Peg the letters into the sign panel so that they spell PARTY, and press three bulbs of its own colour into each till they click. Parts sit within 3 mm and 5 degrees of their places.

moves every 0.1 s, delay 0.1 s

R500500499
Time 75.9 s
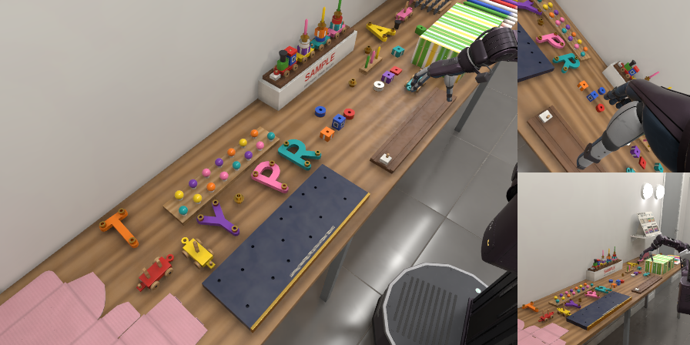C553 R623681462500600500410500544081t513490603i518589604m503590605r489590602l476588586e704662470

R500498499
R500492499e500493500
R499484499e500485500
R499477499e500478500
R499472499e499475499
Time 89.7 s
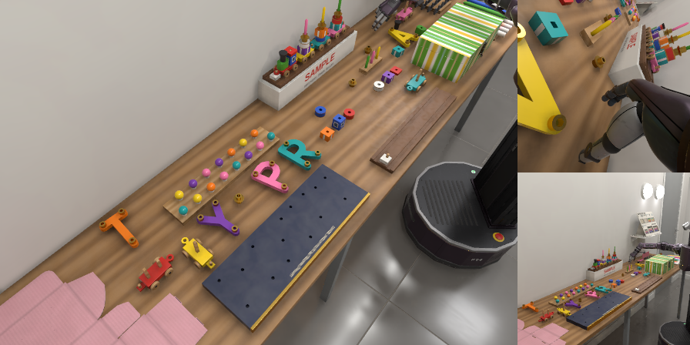C553 R632736638477595523430500429078t513494604i520584605m505585605r491534556l482533550e720690628

R514498489496497496500
R524497484494495494500
R531498482493494492500
R531504484493494492500
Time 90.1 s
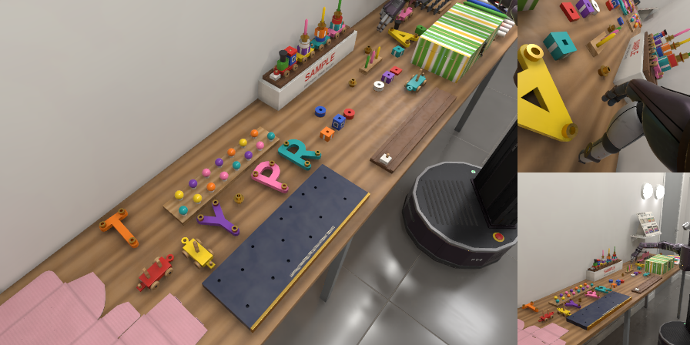C553 R638735635481597517433500426078t513494604i520584605m505585605r491534556l482533550e723688629

R528511488494495493500
R520518493496496495500
R511520496
R503516498
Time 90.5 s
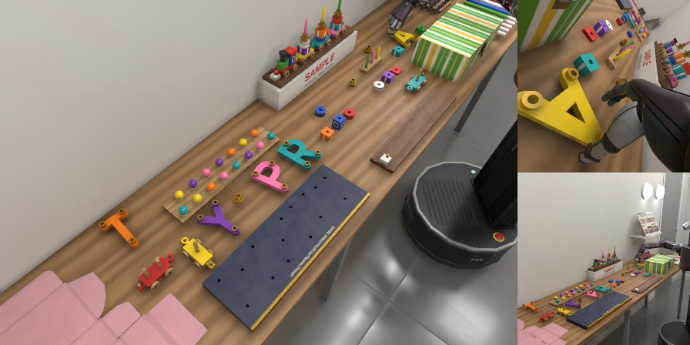C553 R648740631488599510437500422078t513494604i520584605m505585605r491534556l482533550e728684630

R500509499
R500502499
hold
hold
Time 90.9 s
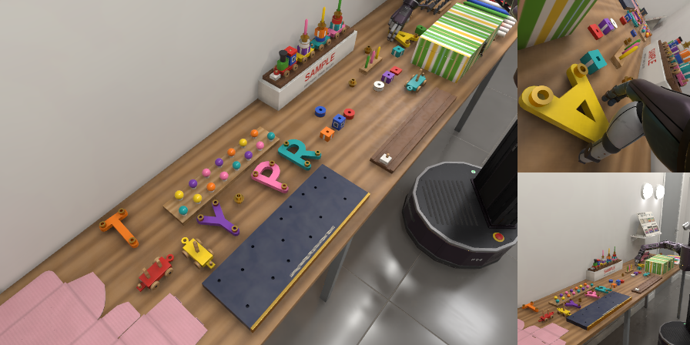C553 R648743630488599510438500422078t513494604i520584605m505585605r491534556l482533550e728685630

hold
hold
hold
R499499498
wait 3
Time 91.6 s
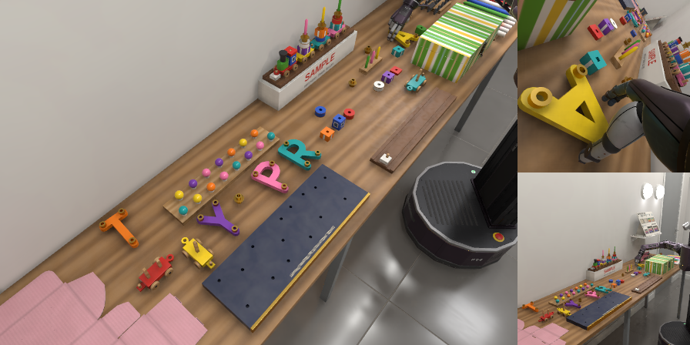C553 R648743630488599510438500422078t513494604i520584605m505585605r491534556l482533550e728685630

R503499498498502499500
R506499497496504497500
R508499497495505495500
R508499496495504495500
R508499497496504495500
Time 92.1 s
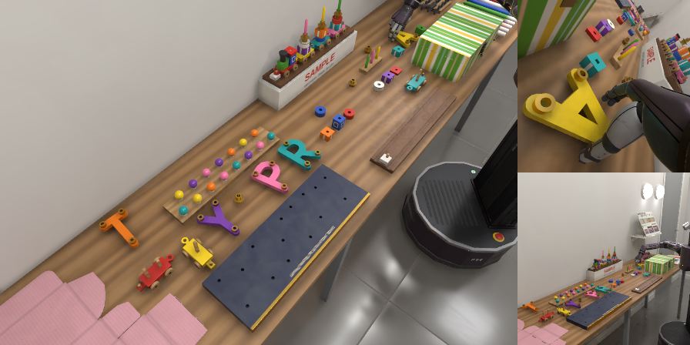C553 R650743630492599506435499424078t513494604i520584605m505585605r491534556l482533550e729685630

R508500496496505495500
R508500496496505495500
R507499497496504495500
R504499498497502497500
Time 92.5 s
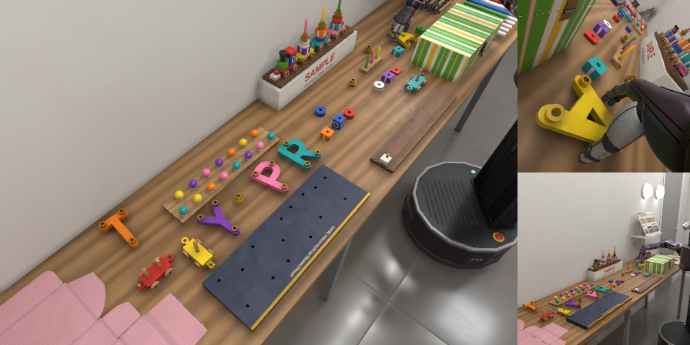C553 R653743628499600501430500429078t513494604i520584605m505585605r491534556l482533550e730684630

hold
hold
hold
R501500499t500506500i500495500m500495500
hold
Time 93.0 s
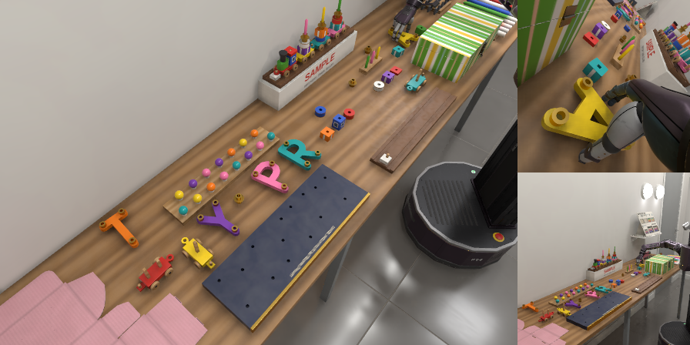C553 R654743628501600498429500430078t513494604i520584605m505585605r491534556l482533550e730683630

R500501499t500505500i500495500m500495500
Rt500506500i500495500m500495500
Rt500506500i500495500m500495500
R500499499t500506500i500495500m500495500
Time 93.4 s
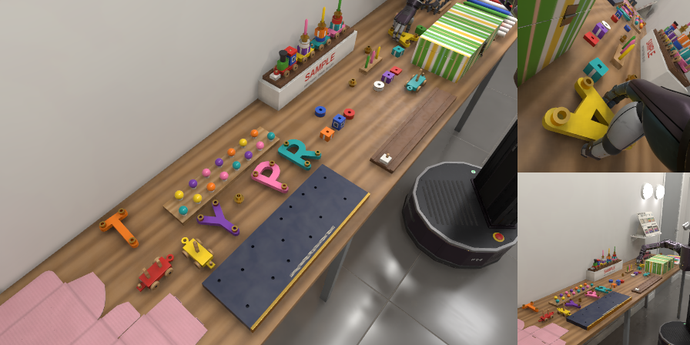C553 R654743628501600498429500430064t513502604i520577605m505578605r491534556l482533550e730684630

Rt500505500i500495500m500495500
Rt500501500i501500500m500495500
Ri500501500m500495500
Rm500495500
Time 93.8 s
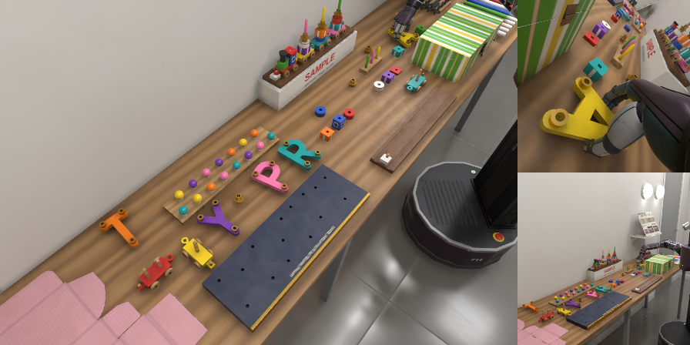C553 R654743628501600498429500430055t513505604i520574605m505572605r491534556l482533550e730684630

Rm500498500
Rt500507500i500497500r500500499
Rt500513500i500494500m500496499r500500497l500500498
R499494499t501517499i500492500m500493499l501500498
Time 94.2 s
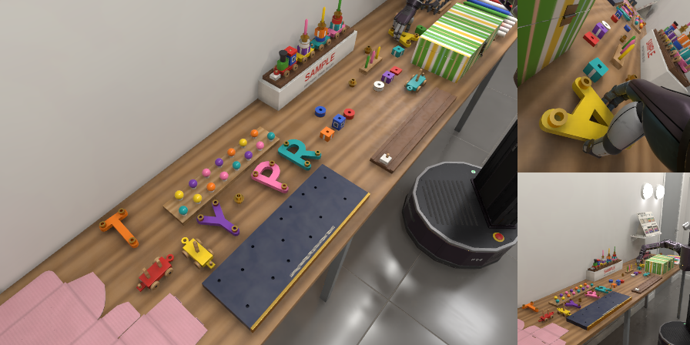C553 R654743628501600498429500430054t513505604i520574605m505570605r491534556l482533550e730684630

R498484499l501500498
R492474495501499501500t501516498i499491500m500491498r500500498l501500498
R483471488501499502500r500500498
R472473479501498504500r500500498l500500498
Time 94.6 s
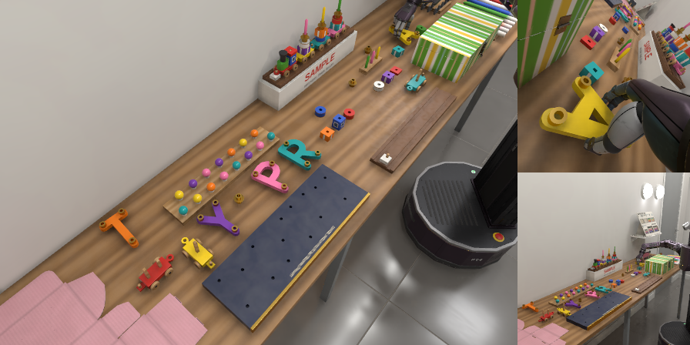C553 R653738628501600499429500430051t513508605i520574605m505569605r491534553l483533548e730683630

R465478473501497505500r500500498l500500498
R462478468502496506500e473512496
R464474465502497506500r500500498l500500498
R469468463502497506500
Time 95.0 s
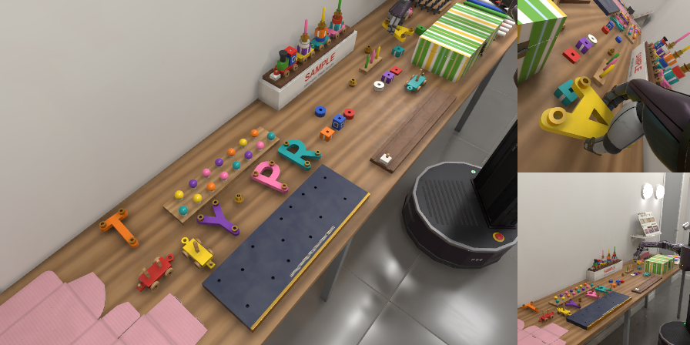C553 R643730620496600500431497427051t513508604i520573605m505569605r492534550l482533546e722687629

R474464462501497506500
R479463459501497505500r500501499l500501499
R483466454501497504500
R489475448501498503500
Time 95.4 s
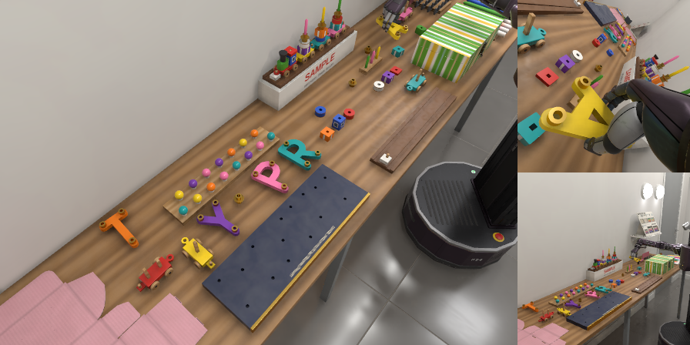C553 R630717605488599502435493424051t513508604i519573605m505569605r492534549l482533544e713689627

R495486444
R501493441500499502500r500501499l500501499
R504497440
R505499447
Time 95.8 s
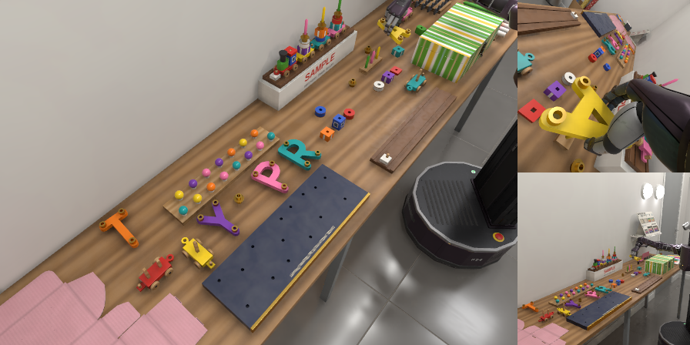C553 R627710585485599503437492423051t513508604i519573605m505569605r492535548l482534543e705690624

R504499458
R502499474
R502499487
R501500496
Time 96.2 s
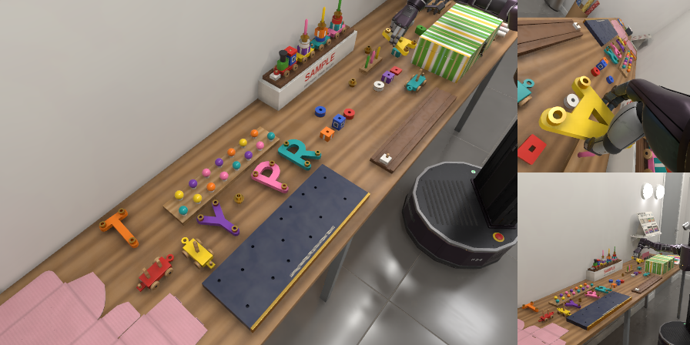C553 R629710568484599502437492423051t513508604i519573605m505569605r492535547l481535543e700691621

hold
hold
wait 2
R501500499e503495502
Re503493502
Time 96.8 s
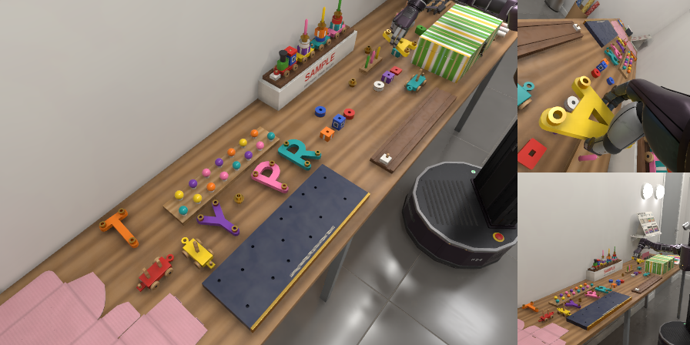C553 R629710568484599502437492423051t513508604i519573605m505569605r492535547l481535543e700692621

Re504490502
R500500499e504489501
Re505486501
Re505485501
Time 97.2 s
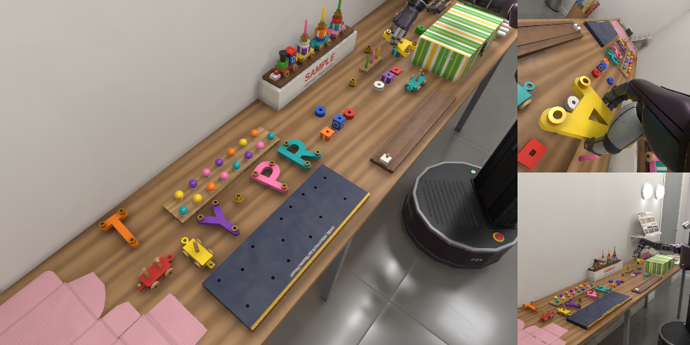C553 R629710568485599502437492423051t513508604i519573605m505569605r492535547l481535543e701688621

R501500499e505485501
Re505486501
R501499499e504487501
R501499499e503488501
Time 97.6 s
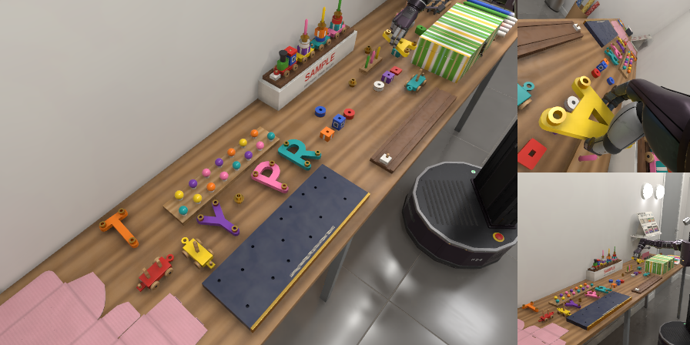C553 R629710568485599502437492423051t513508604i519573605m505569605r492535547l481535543e702683622

Re502491501
Re501495500
hold
hold
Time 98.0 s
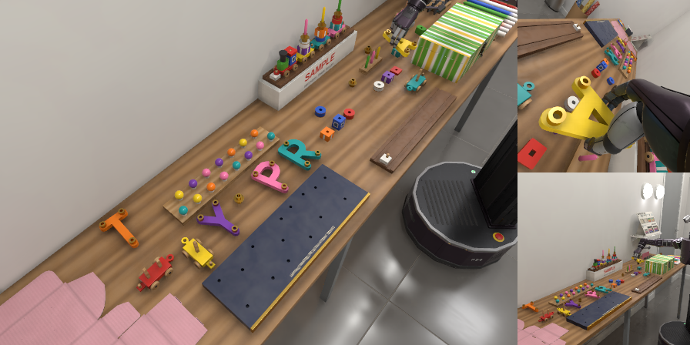C553 R629710568484599502437492423051t513508604i519573605m505569605r492535547l481535543e703679622

hold
hold
B501501500
B503505500
B507510500
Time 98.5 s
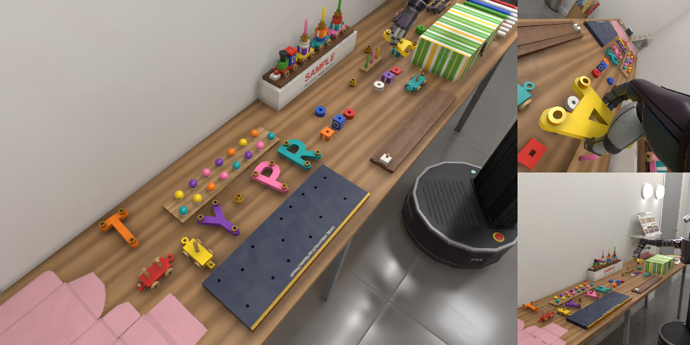C553 R629710568485599502437492423051t513508604i519573605m505569605r492535547l481535543e703679622

B511516500
B515521501
B519526501
B523531501
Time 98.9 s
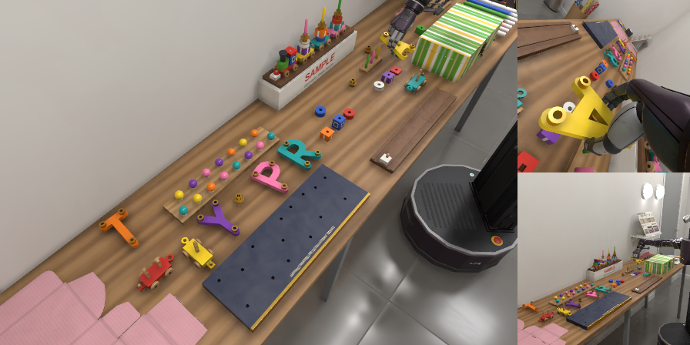C553 R625710562484599502437492423051t513508604i519573605m505569605r492535547l481535543e699679616

B526536501
B529541501
B532545501
B535548501
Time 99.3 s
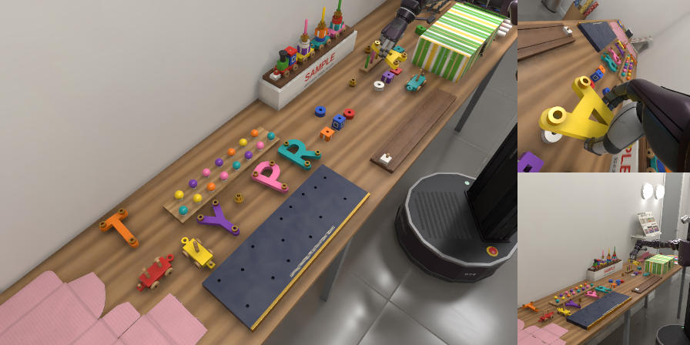C553 R614710547484599502437492422051t513508604i519573605m505569605r492535547l481535543e688679602

B537551501
B539555501
B541558502
B542559502
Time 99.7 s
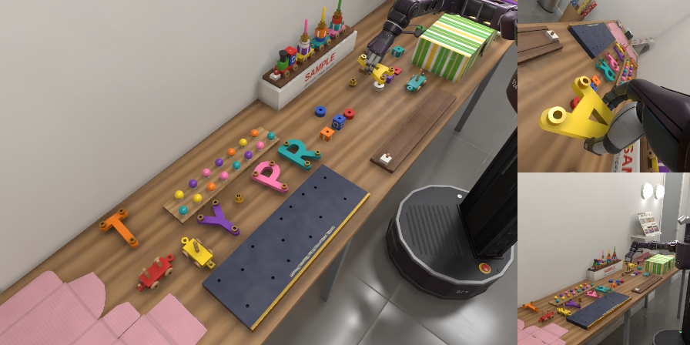C553 R598710526484599502438492422051t513508604i519573605m505569605r492535547l481535543e672679581

B544561502
B544562501
B545563501
R500499498 B545562501
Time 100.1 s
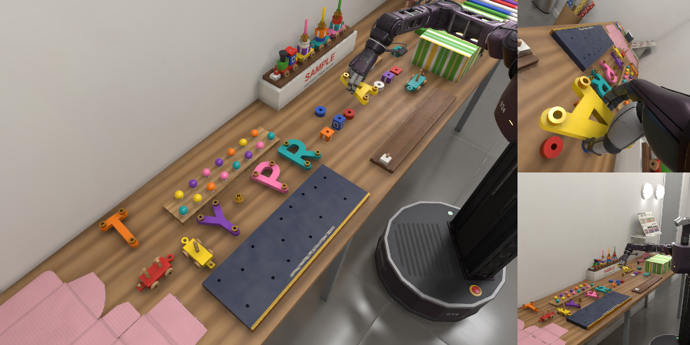C553 R582710504484599502438492422051t513508604i519573605m505569605r492535547l481535543e653679555

B545562502
B544562502
B543561502
B541558501
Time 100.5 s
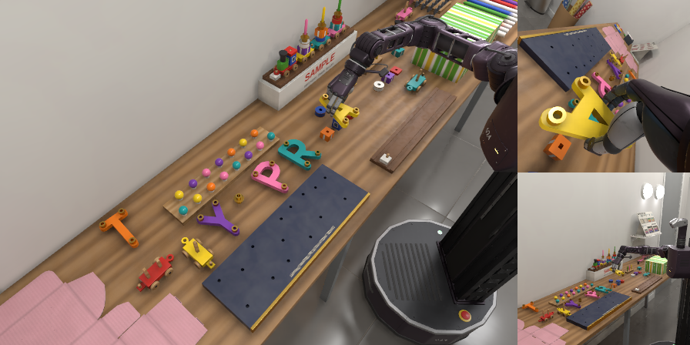C553 R561710474484599502438492422051t513508604i519573605m505569605r492535547l481535543e634679529

B540556501
B539554501
B536551502
B533546501
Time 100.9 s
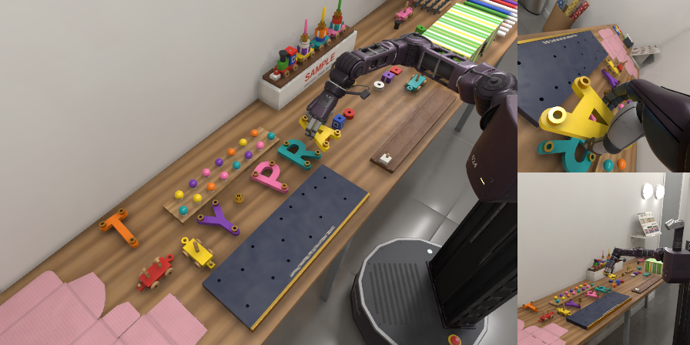C553 R544710450484599502439492421051t513508604i519573605m505569605r492535547l481535543e617679506

B531543501
B528539501
B524534501
B521529501
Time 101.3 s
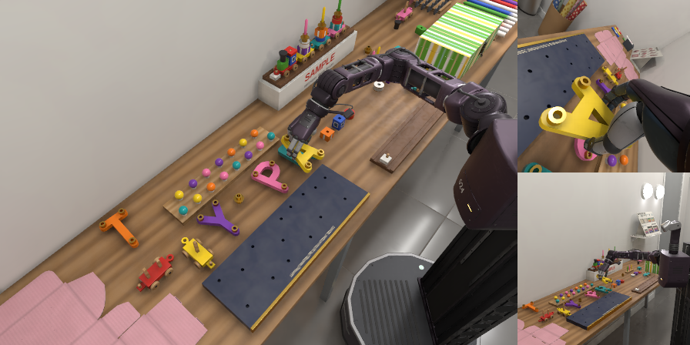C553 R530710432484599502439492421051t513508604i519573605m505569605r492535547l481535543e604679488

B518524501
B514520500
B510514500
B506508500
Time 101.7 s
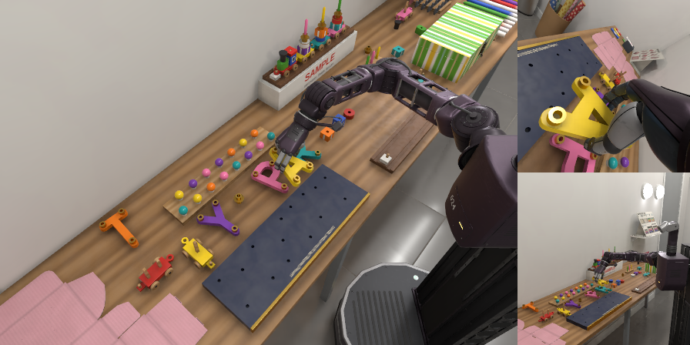C553 R523710421485599502439492421051t513508604i519573605m505569605r492535547l481535543e596679477

B504504500
B508509500
B517521500
Rt500516499i501492500m499492499r500501499 B527533501
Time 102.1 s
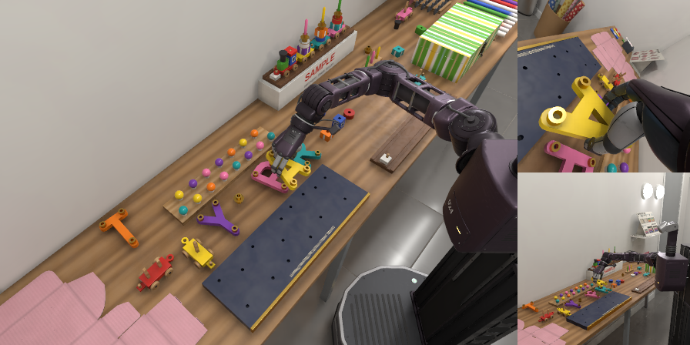C553 R521710419484599502439492421051t513508604i519573605m505569605r492535547l481535543e593679474

B533539501
B533539501
B528533500
B517520500
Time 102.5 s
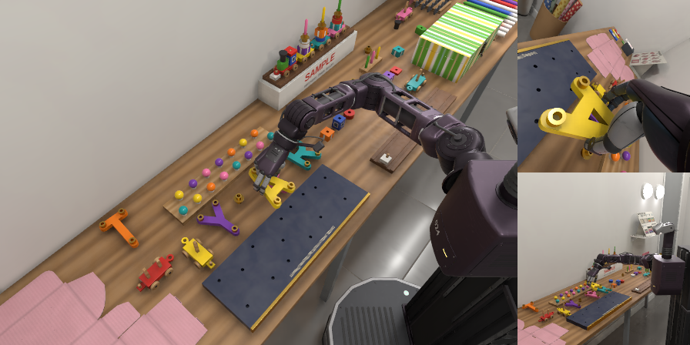C553 R508710402485599502439492421051t512508605i521573605m504569605r492536547l481535542e580679459

hold
hold
hold
hold
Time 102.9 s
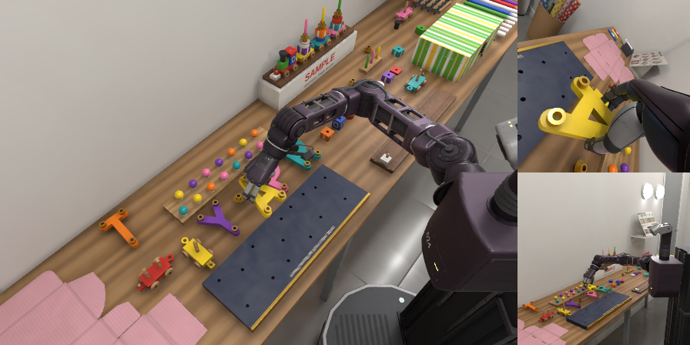C553 R503710397485599502439492421050t512508605i521573605m504569605r492536547l481535542e577679454

hold
hold
Rt502516498i498492500m501493499
hold
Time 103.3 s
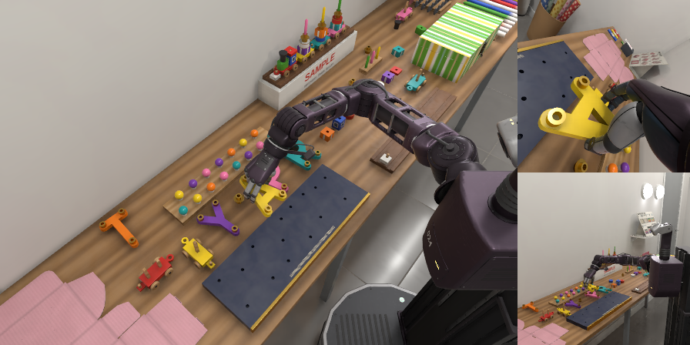C553 R504710397485599502439492421050t512508605i521573605m504568605r492536547l481535542e576679454

hold
hold
R501503488499501499500
R503507477497501497500
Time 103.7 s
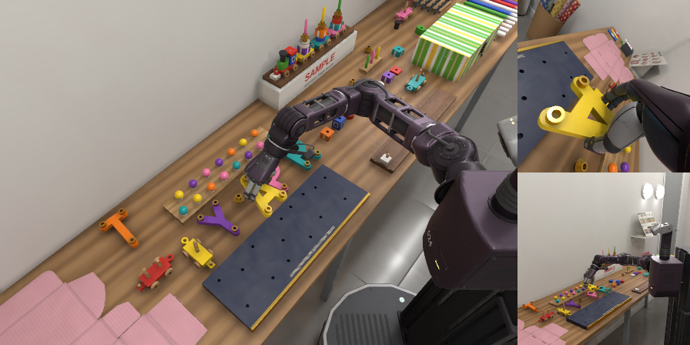C553 R504710398484599502439492421050t513509605i520573605m505569605r492536547l481535542e576679454

R504513463496502493500
R505517454497503490500
R506521448498503489500
R506523448499503490500
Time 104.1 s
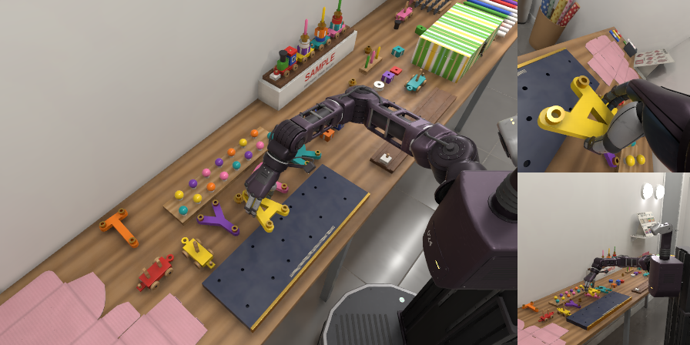C553 R505714386492600498437494423050t513509605i520573605m505569605r492536547l481535542e570683449

R507528454498503492500
R506532462498502494500
R505531476
R503526488
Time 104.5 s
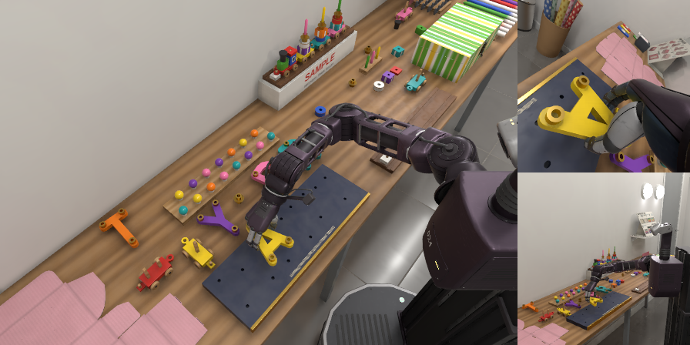C553 R508725369504600496433500425050t513509605i520573605m505569605r492536547l481535542e562691440

R502516496
hold
hold
hold
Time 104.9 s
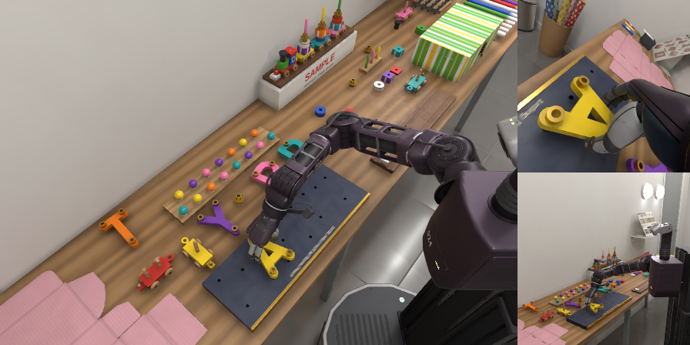C553 R509732366505600496434500425050t513509605i520573605m505569605r492536547l481535542e562695438

hold
hold
hold
R501499500
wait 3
R501506499
R500512499499500499500
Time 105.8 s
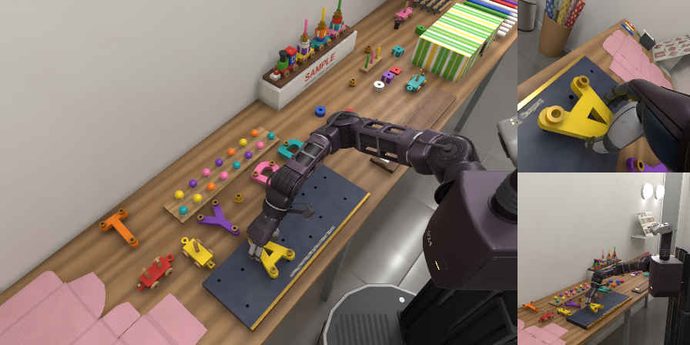C553 R509732366504600496434500425050t513509605i520573605m505569605r492536547l481535542e562694438

R500514499
R500512499499499500500t500514499i500492500m499492499
R501510500
R501509500
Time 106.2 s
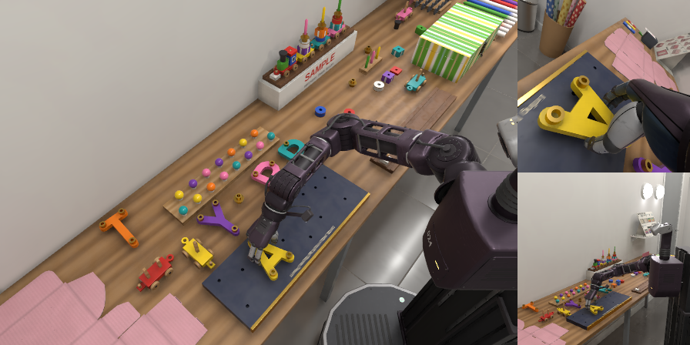C553 R509736366505600495434500425050t513509605i520573605m505569606r492536547l481535542e563696438

hold
R501502499
hold
hold
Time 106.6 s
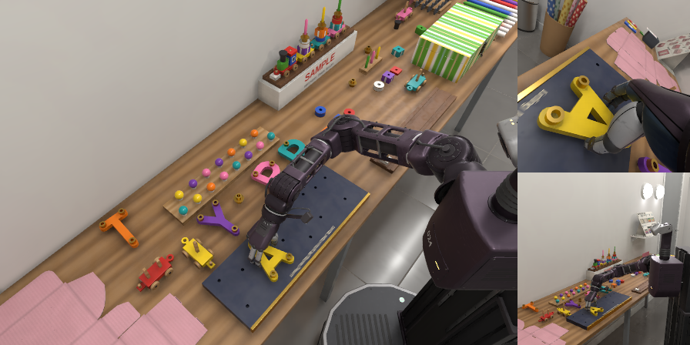C553 R509739366505600494434499425050t513508605i520573605m505568606r492536547l481535542e563697438

R501500499t500508499i500496500m500497499
R501501499t501500500i500499500m500499500
Rt500498500i500502500m500502500
Rt500496500i500504500m500504500
Rt500492500i500508500m500511500r500499501l500500501
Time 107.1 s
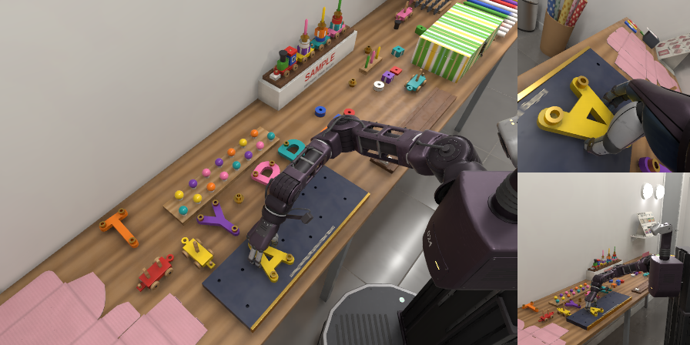C553 R509739366505600494434499425053t513506605i520574605m505570606r492536547l481535542e563698438

Rt500493500i500506500r500498505l501498504
Rt500496500i500501500m501506500r500499504l500499503
Rr500498504l501499505
Rr500499504
